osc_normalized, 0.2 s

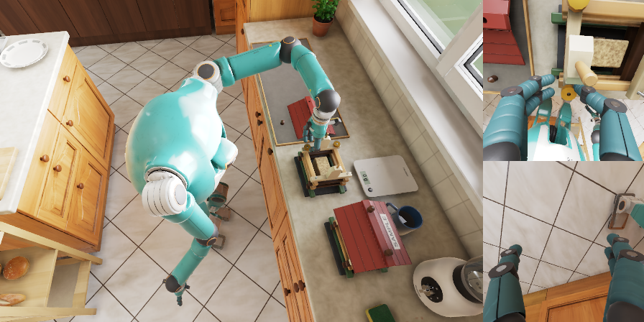R 3 -435 414, 1 0 -100, 0 100 0, 126, tips 0 -75 146, 12 74 147, -12 74 147. L 466 117 1030, 0 -1 -100, 33 -95 1, 28, tips 0 24 146, 12 -21 146, -12 -21 146. Base. Camera 307 -484 1866, -9 49 -86, 98 18 0

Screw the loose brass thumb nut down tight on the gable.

[0.000, 0.000, 0.000, 0.000, 0.000, 0.000, -1.00, 0.000, 0.000, 0.000, 0.000, 0.000, 0.000, 0.000, 0.000, 0.000, -0.121, -0.013, -0.002, 0.000, 0.000, 0.000, 0.57, 0.000, 0.000, 0.000, 0.000, 0.000, 0.000, 0.000, 0.000, 0.000, 0.000, 0.000, 0.000]
